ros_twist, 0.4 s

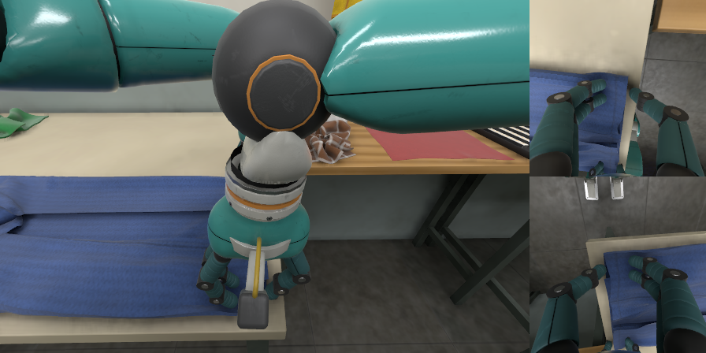R 328 15 799, 0 10 -100, -1 100 10, 31, tips 0 -25 145, 12 23 147, -12 23 147. L 545 9 799, 1 9 -100, 1 -100 -9, 32, tips 0 25 145, 12 -24 147, -12 -24 147. Base. Head 0 35. Camera 195 0 1058, 81 0 -58, 0 -100 0

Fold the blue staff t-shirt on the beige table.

right_twist: {linear: {x: -0.001, y: 0.007, z: -0.001}, angular: {x: 0.04, y: 0.00, z: 0.00}}
right_gripper: {position: 0.000}
right_thumb: {thumb_x: 0.000, thumb_y: 0.065, thumb_z: -0.028}
right_index: {index_x: 0.000, index_y: -0.051, index_z: -0.019}
right_middle: {middle_x: 0.000, middle_y: -0.051, middle_z: -0.020}
left_twist: {linear: {x: 0.000, y: 0.007, z: -0.003}, angular: {x: 0.03, y: 0.00, z: 0.00}}
left_gripper: {position: 0.000}
left_thumb: {thumb_x: 0.000, thumb_y: -0.065, thumb_z: -0.029}
left_index: {index_x: 0.000, index_y: 0.053, index_z: -0.019}
left_middle: {middle_x: 0.000, middle_y: 0.053, middle_z: -0.019}
cmd_vel: {linear: {x: 0.000, y: 0.000}, angular: {z: 0.000}}
head: {pan: 0.00, tilt: 0.00}
